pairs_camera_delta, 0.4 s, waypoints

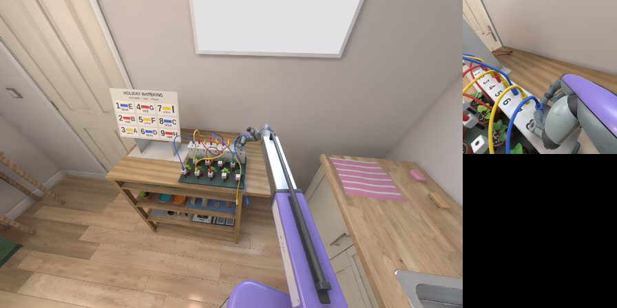R 23 -50 1020, -65 72 25, -28 -54 79, 0, tips 19 36 105, 19 60 104, 7 33 70, -7 29 63, -17 31 55. Base. Head 18 43. Camera 1686, 0 -74 -68

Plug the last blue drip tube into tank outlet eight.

position x=-1 y=-10 z=-11 rotation rx=-0.2 ry=-0.1 rz=+0.1 thumb thumb_x=+1 thumb_y=-5 thumb_z=+0 index index_x=+0 index_y=+4 index_z=+0 middle middle_x=+0 middle_y=+0 middle_z=+0 ring ring_x=-1 ring_y=+0 ring_z=+0 little little_x=+1 little_y=+0 little_z=+1 | base forward=+0 left=+0 turn_left=+0.0
